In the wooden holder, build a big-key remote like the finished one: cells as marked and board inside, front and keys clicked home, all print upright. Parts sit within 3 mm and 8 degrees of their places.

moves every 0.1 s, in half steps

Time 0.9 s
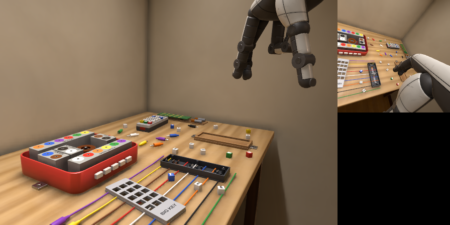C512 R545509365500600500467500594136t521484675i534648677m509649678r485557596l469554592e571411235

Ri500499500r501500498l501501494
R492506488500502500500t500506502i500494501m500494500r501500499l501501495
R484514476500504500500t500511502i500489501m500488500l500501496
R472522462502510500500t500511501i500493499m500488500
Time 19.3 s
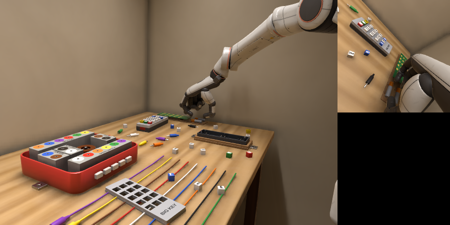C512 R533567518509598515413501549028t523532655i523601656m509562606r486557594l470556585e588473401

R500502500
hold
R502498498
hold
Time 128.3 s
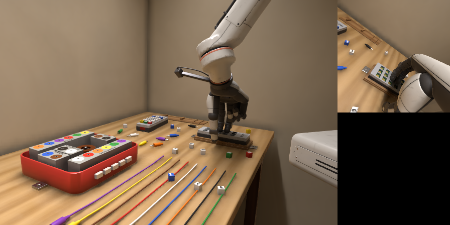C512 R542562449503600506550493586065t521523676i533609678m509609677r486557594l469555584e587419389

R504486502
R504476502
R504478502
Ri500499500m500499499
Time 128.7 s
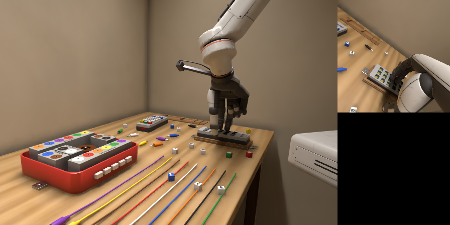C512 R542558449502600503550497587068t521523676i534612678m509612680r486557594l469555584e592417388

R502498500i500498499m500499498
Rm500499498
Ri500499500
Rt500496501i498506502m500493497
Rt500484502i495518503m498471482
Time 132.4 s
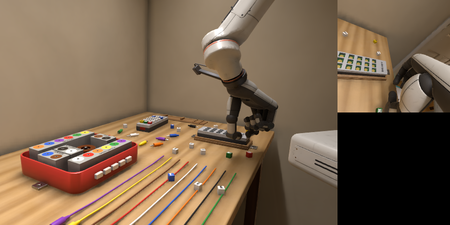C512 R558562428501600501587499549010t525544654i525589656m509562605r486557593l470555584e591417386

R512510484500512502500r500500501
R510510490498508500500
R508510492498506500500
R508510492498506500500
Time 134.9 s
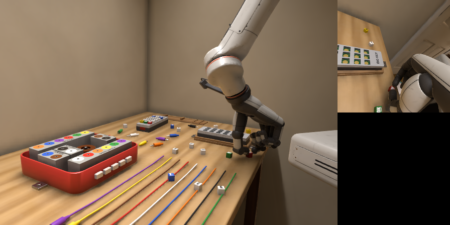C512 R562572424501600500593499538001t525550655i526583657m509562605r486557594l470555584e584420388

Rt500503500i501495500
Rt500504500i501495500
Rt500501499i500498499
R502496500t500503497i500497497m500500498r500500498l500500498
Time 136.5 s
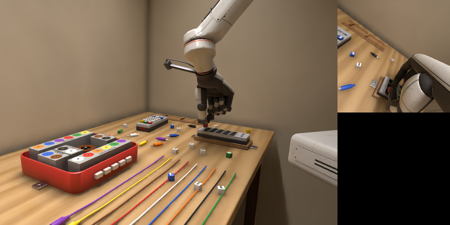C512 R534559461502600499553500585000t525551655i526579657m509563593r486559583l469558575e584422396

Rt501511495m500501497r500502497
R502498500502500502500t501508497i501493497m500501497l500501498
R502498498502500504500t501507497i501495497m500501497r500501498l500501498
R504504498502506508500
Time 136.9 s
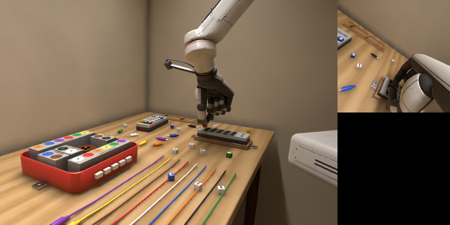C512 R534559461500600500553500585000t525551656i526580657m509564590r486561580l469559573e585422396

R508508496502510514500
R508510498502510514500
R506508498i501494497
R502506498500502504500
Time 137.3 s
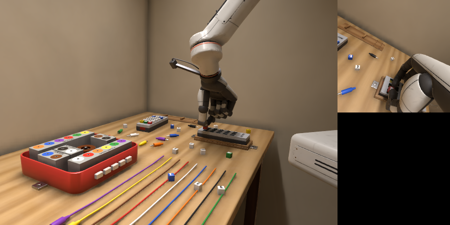C512 R534562461492600502558503581000t525551655i526580657m509564589r486561580l468560572e586421396

R502506500
R502506500
R502506500
Rt501508496i501493497
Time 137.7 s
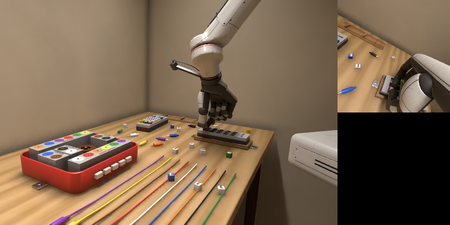C512 R534563461491600502558504581000t525551655i527580657m509564589r486561580l468560572e585422396

hold
hold
Rt500506497i500494497
R502500500t500502499i500498499
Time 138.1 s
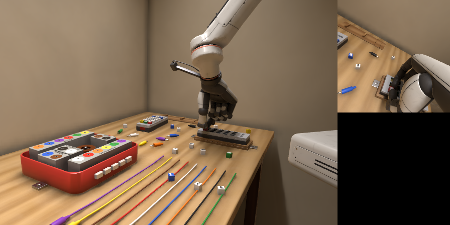C512 R534563461491600502558504581000t525551655i526580657m509564589r486561580l468560572e585422396

Rt500499500i500501500
R502496498i501502500
R502490498t500498500i500503500
R502488500t500495500i499506500m500499505r500499502l501498503
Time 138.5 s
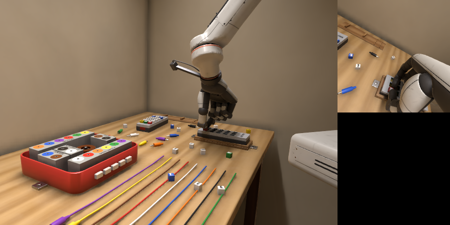C512 R534563461491600502558504581001t525550655i526581657m509564589r486561580l468560572e586421396

R502488500t500492499i498509499m500498510r500495505l500498504
R504490494t500494499m500497511r500497509l501497508
R510494474500502498500m500499510r500499505l501499505
R518498448500504496500i500501500m500500506r500500504
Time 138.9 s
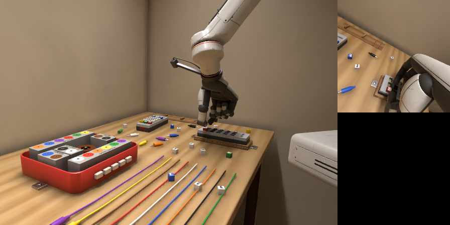C512 R535561459492600502559504581011t525543654i525590656m509561601r486557588l469556579e587420394

R526498414498504494500r500500503l501500502
R534500390498506492500t500501500m500500502r500499504l500500502
R538506382498506492500r500500503l500500502
R538516382496506492500r500500503l500500502
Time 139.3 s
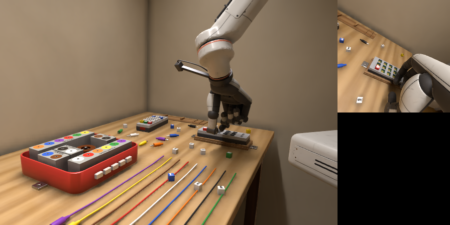C512 R540561440496600502562501579012t524543654i525591656m509562604r486557591l469557581e590418386

R530526406496506494500
R522536432496504496500r500500502l501500502
R514536464l501499501
R506526488494500498500l501499501
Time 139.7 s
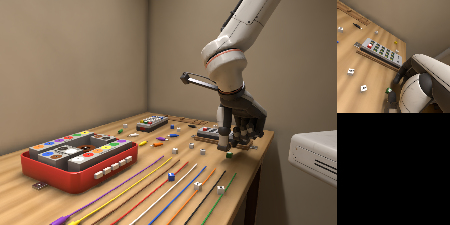C512 R546568422500600502564499576011t525543654i525590656m509561605r486557594l470556584e586419381

R502514498
R500504500498500500500
hold
hold
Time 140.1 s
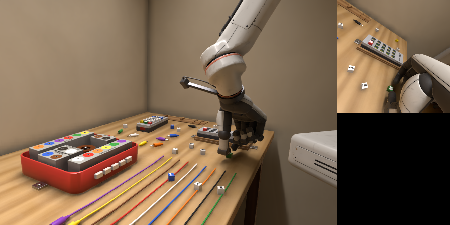C512 R546570421500600500564500576011t525543654i525590656m509561605r486557594l470556584e585419382

R504504504t500502500i500497500
R504508506500498500500t500504500i500495500
R502508504t500504500
R502504502t500503500i501495500m499500501
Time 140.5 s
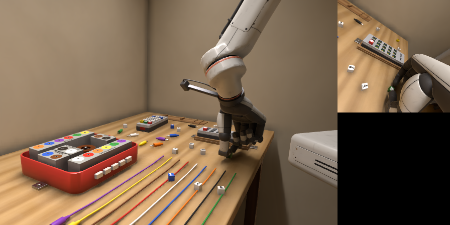C512 R547572422500600500564500577005t525547654i525586657m509561605r486557594l470556584e584420382

Rt500502500i501495500
Rt500502500i501495500
Rt500503500i500495500
Rt500504500i500495500m500501500
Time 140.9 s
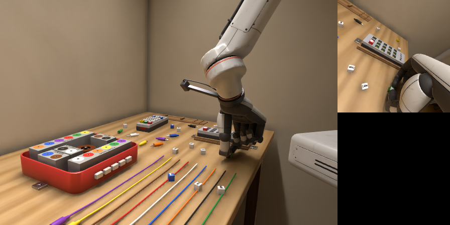C512 R547572422500600500564500577000t525550655i526581657m508561605r486557594l470556584e583420382

Rt500504500i500495500
R500496500t500499500i500498500
R500484502t501503498i501496497m500500499r500501499l500500499
R500468506t501507496i502492495m500500496r500500496l500500496
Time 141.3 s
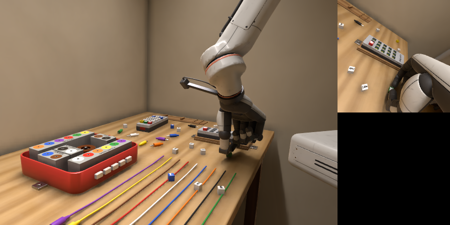C512 R546569423500600500564500577000t525550655i526579657m509562604r486557593l470556584e585419382

R496452530500498500500t501511495i502489494m500500495l501500496
R488444558500496502500t501509496i501491496m500500495r500500496l501501496
R480454590500494502500t501511495i501490495m500500496r500500496l501501496
R474472614502494504500i502490494m500500496r500500496
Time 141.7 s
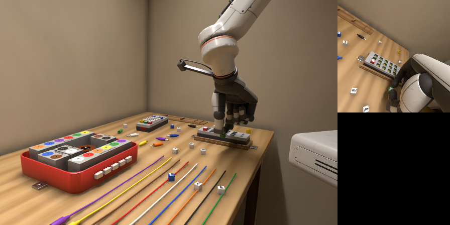C512 R543559438499600499561501579000t524550655i526579657m509562598r486557588l470557578e592417385

R472488626502492504500m500500496r500501496l500501497
R472496624504492504500m500500496r500501496l500501497
R478500604504494502500m500500496r500501496l500501497
R484502574504496502500m500500496r499501496l500501497
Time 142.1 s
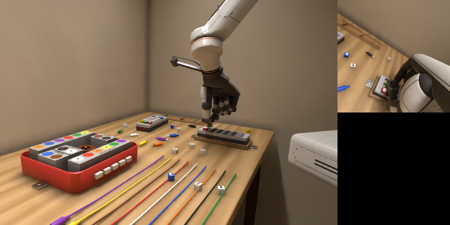C512 R537559462497600499557503582000t524550655i526579657m509562593r486558583l470558574e588420394

R492504540
R498504514m500501497r499502498l500501498
hold
Rt501508496i501494496m500502498r500502498l500501499
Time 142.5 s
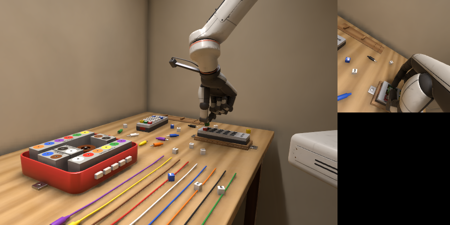C512 R536559465497600500556502583000t524550655i526579657m509563590r486559580l469559572e586421397

Rt501505497i501496498r500502498
hold
hold
Ri500496498
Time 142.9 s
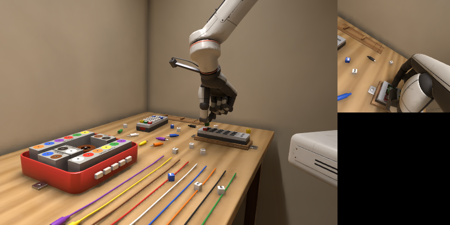C512 R536559465496600501556501582000t525550654i527579657m509564589r486561579l469560572e586421397

hold
R502500498
hold
R502498498
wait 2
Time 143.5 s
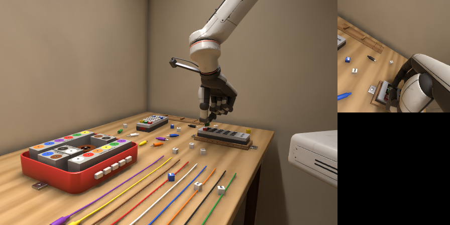C512 R536559465496600501556501583000t525550654i526579657m509564589r486561579l469560572e586421397

R504500498508500508500
R506504496516500514500
R508504494518500516500i501495497
R506504494516500514500
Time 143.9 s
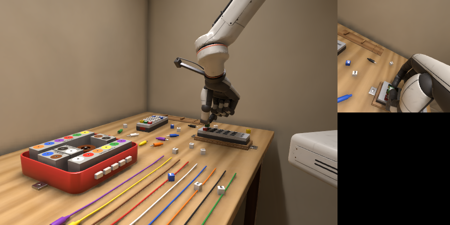C512 R536560465488599510556499583000t525550654i526579657m509564589r486561579l469560572e588420395

R506506496514500512500t501506497
R506508496512500510500
R504508498506500506500
R502506498
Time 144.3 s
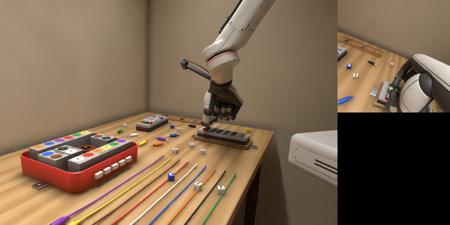C512 R536562465481597517556496583000t525550654i526579657m509564589r486561579l469560572e588420394

R504504500500500500500
R504502500
hold
hold
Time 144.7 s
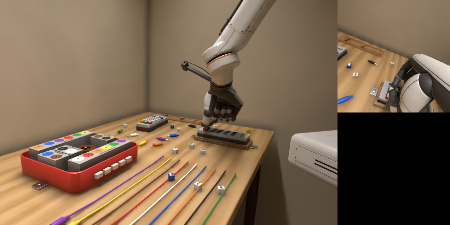C512 R537563465481597517556496583000t525550654i526579657m509564589r486561579l469560572e588420394

hold
R502494500
R502488500
R502486500
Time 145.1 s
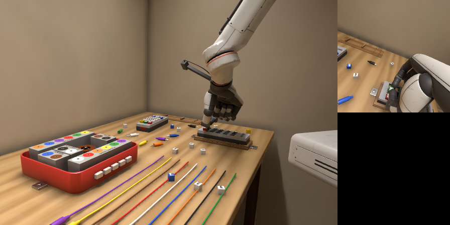C512 R537562465481597517556496583000t525550654i526579657m509564589r486561579l469560572e589419394

R502488498
hold
hold
hold
R502500502
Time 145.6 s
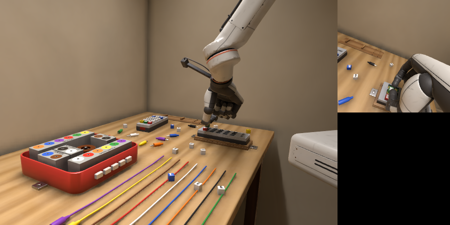C512 R537560464481597517556496583000t525550654i526579657m509564589r486561579l469560572e589419393

R502502502
R502504502
R502506502
R502506500
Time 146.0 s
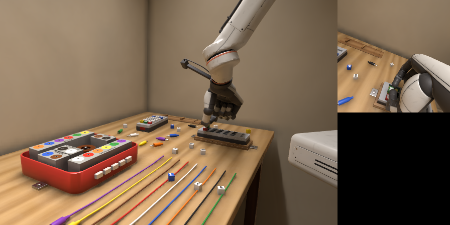C512 R536562465481597517556496583000t525550654i526579657m509564589r486561579l469560572e589419394

R502506500
R502504500500498502500
R502502500
R502500498500500500500
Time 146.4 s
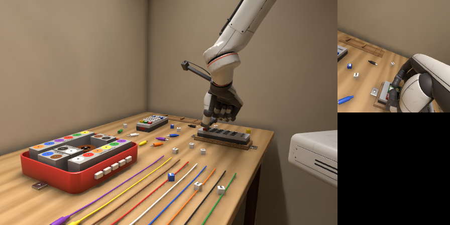C512 R536563465480597517556497583000t525550654i526579657m509564589r486561579l469560572e588420394

hold
hold
hold
R504500500t500503499i500497499
Rt500499500i500499500
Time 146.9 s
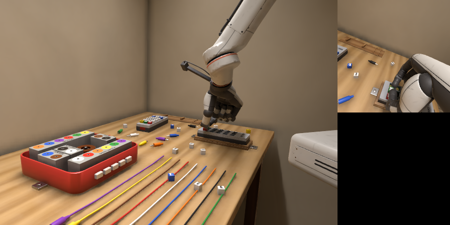C512 R536563465481597517556496583000t525550654i526579657m509564589r486561579l469560572e588420394

R502498500i500501500
R502494500t500498500i500502500
R502492500t500497500i499504500m500500501r500500501l500500501
R502490500t500492500i499510500m500499507r500499502l500499502
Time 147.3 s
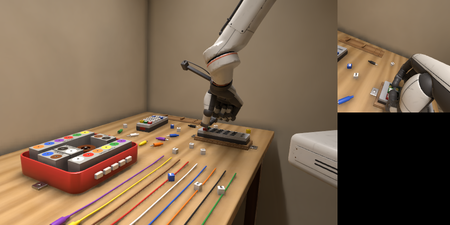C512 R536562465481597517556496583003t524548654i526581657m509564589r486561579l469560572e588420394

R502488500t500494500m500499508r500497509l501497507
R506488500498502500500t500497500m500500508r500498506l502495507
R518492506498508498500m500500508r500496507l501498507
R536496518496518496500m500499508r500498505l500500504
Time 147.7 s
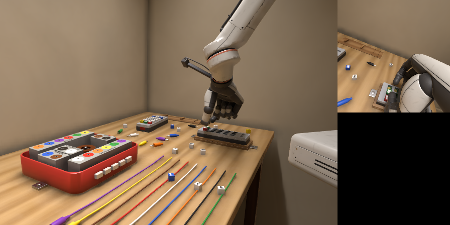C512 R538560466482597517558497581012t524543654i525590657m509563599r486558587l470555580e590419394

R564498532492534494500m500500503l500501504
R588498544488546490500m500500503r500500503
R602498550484554490500m500500502r500501502l501500502
R604500552484556490500r500501502
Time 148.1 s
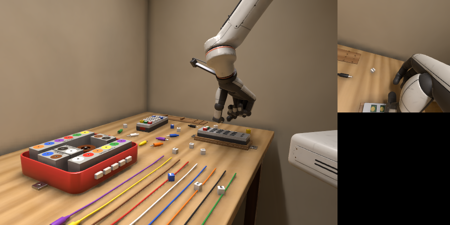C512 R555560474492599512580499559012t524543654i525590657m509562604r486556592l469556583e591420400

R606508554484558492500r500501502l501499501
R602520550484554494500m500500501
R582530540486542496500
R556536526492528496500
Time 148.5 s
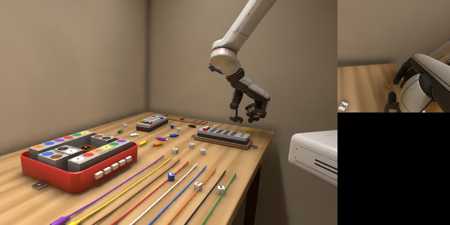C512 R576564484499600502597501525011t524543654i525590657m509562605r486557594l470555585e592426414

R530532512496514496500
R510522504500504498500
R502510500
hold
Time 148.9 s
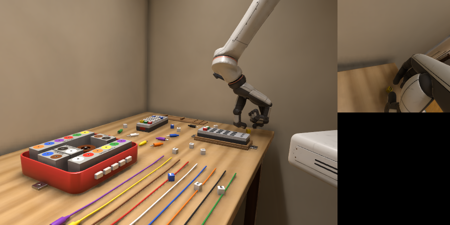C512 R580570486500600500598500518011t524543654i525590657m509562605r486557594l470555585e590429419

hold
hold
R502504502t500505500i500494499
R502508504
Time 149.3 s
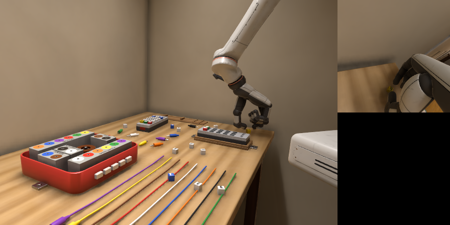C512 R580571486500600500598500519008t524545654i525587657m509562605r486557594l470555585e590430419

R502508504
Rt500502500i501495500
R504500498t500502500
Ri501495500
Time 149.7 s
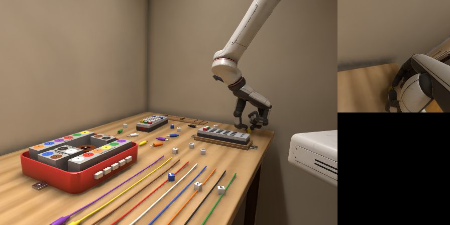C512 R580572486500600500598500519001t525549654i526582657m509562605r486557594l470555585e590430420

Rt500503500i500495500
Rt500504500i500495500
Rt500504500i500495500
R500496498500498500500t501503498i501496497m500500499r500500499l500500499
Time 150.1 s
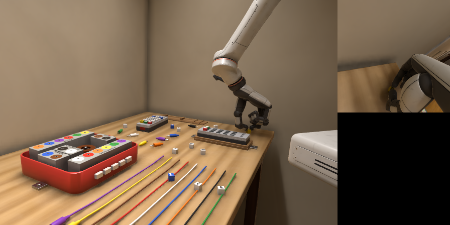C512 R580571486500600500598500519000t524550655i526579658m509562605r486557594l470555585e590430420

R492484496500488500500t501507496i502492495m500500495r500500496l500500497
R482468494500472502500t501511494i502489493l501501496
R468450492500450508500i502490494m500500495r500500496l501501496
R456444488498430512500t501513494i502489494m500500496r500500496l501501496
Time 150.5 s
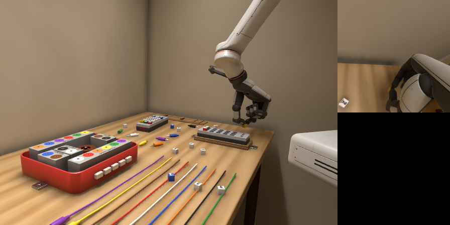C512 R574564485497600499589503546000t524550655i526579657m509562600r486557589l470556580e593425413

R446456488496418516500m500500496r500500496
R442474490492414516500t502513494m500500496r500501496l501501497
R442488494488416516500m500500496r500501496l500501497
R444494496486420514500m500500496r499501496l500501497
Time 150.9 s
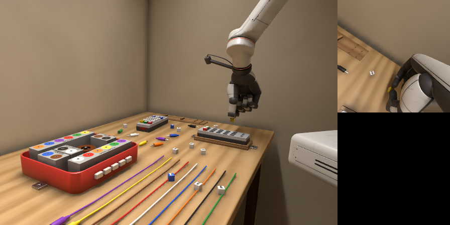C512 R561559482490599487543516589000t524550655i526579657m509562595r487558584l470557576e602417402

R452496496490430512500m500500496r499501496l500501497
R460498496492442508500m500501496l500501497
R464498494494448506500
R468498494496452506500i502489495m500502498r500502498l500501498
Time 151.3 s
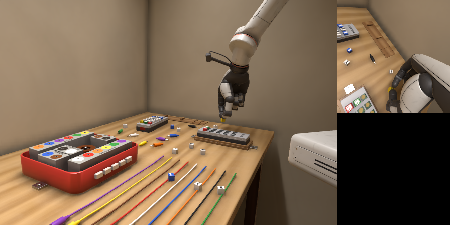C512 R552559481495597477500523597000t524550655i526579657m509563590r486558581l469559573e604417402

R472498494498456506500
R476500492500460506500
R476500488502460504500r499502499
R478500488502462504500
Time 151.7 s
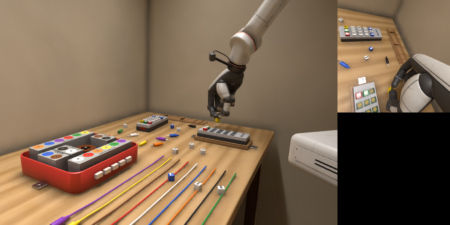C512 R547559479501597477469522592000t524550655i527579658m509564589r486561579l469559572e604417403

R482500488504468506500
R488500488504474508500
R490500486504476508500
R490498488504476506500
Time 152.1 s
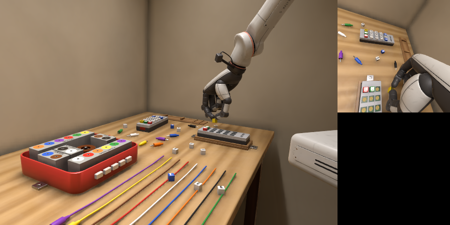C512 R543559476502598481449517584000t524550655i527579658m509564589r485561579l469559572e604417403

R488498488504476506500
R488498488504478508500
R490498488504478508500
R490498488506478508500
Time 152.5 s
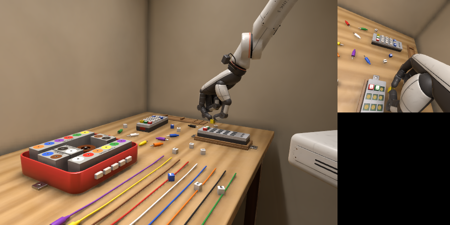C512 R541559474501599485434512574000t524550655i527579658m509564589r485561579l469559572e605417403

R492498488506480508500
R494498488504480508500
R492498490504480510500
R492500490506482510500
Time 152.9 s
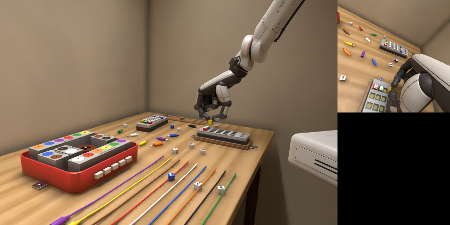C512 R538559472497599489423505564000t524550655i527579658m509564589r485561579l469559572e606417403

R494500490504482508500
R496500490504486506500
R498500494502490504500
hold
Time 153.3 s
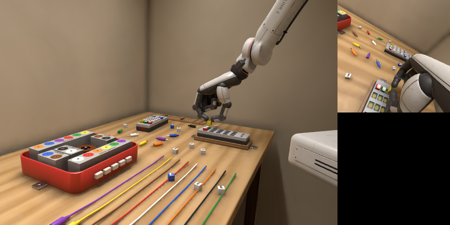C512 R537559470494599491417500556000t524550655i527579658m509564589r485561579l469559572e606417404

hold
R502500498t503513494
R502500498500500502500
hold
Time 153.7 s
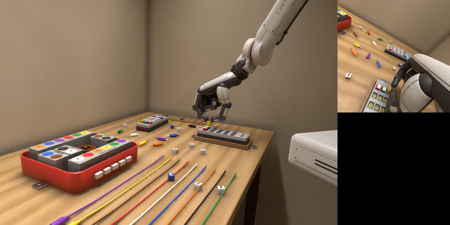C512 R537560470494599491417500556000t525550655i527579658m509564589r485561579l469559572e606417405

hold
hold
R500500498508500496500
R498504496516502492500
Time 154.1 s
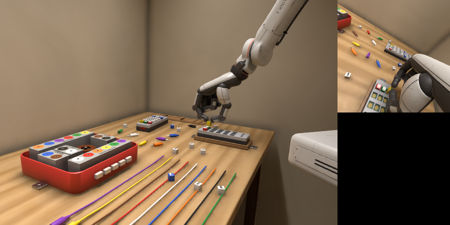C512 R537560471495600495417499557000t525550655i527579658m509564589r485561579l469559572e606417404

R498508494514502492500
R502508494508500494500
R502508498
R502506500502500500500
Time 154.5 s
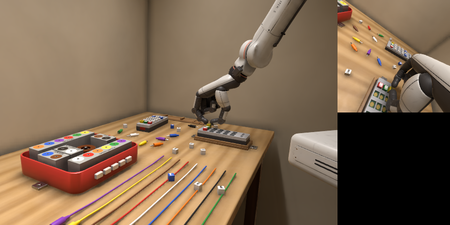C512 R537562470499600500418499557000t525550655i527579658m509564589r485561579l469559572e604417403

R502504500
R502504498
hold
hold
